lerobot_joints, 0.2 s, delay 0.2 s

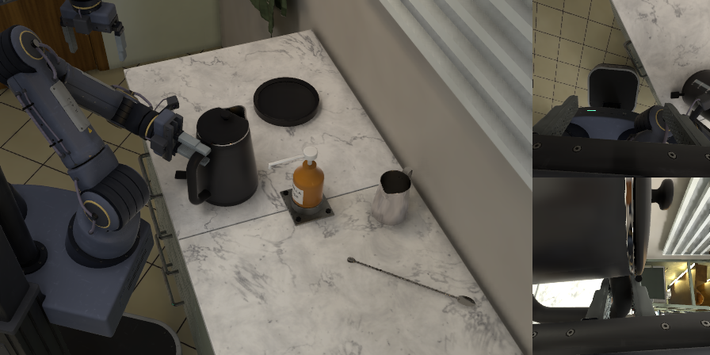R joints 107 -56 113 136 -43 71 51, 232 -338 1078, -28 -95 -14, 1 -15 99, 24. L joints -52 29 -6 73 -11 93 47, 375 -48 1203, 0 0 -100, 0 -100 0, 110. Torso joints 540. Camera -721 -723 2157, 64 16 -75, 25 -97 0
{"right_j1.pos": 106.7, "right_j2.pos": -56.5, "right_j3.pos": 113.0, "right_j4.pos": 136.0, "right_j5.pos": -43.3, "right_j6.pos": 70.9, "right_j7.pos": 50.5, "right_grip.pos": 22, "left_j1.pos": -52.0, "left_j2.pos": 29.1, "left_j3.pos": -6.2, "left_j4.pos": 73.2, "left_j5.pos": -10.7, "left_j6.pos": 92.6, "left_j7.pos": 47.2, "left_grip.pos": 100, "t1.pos": 540.0}

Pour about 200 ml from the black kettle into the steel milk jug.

{"right_j1.pos": 106.8, "right_j2.pos": -56.6, "right_j3.pos": 112.9, "right_j4.pos": 135.8, "right_j5.pos": -43.5, "right_j6.pos": 71.1, "right_j7.pos": 50.5, "right_grip.pos": 0, "left_j1.pos": -52.0, "left_j2.pos": 29.1, "left_j3.pos": -6.2, "left_j4.pos": 73.2, "left_j5.pos": -10.7, "left_j6.pos": 92.5, "left_j7.pos": 47.2, "left_grip.pos": 100, "t1.pos": 540.2}
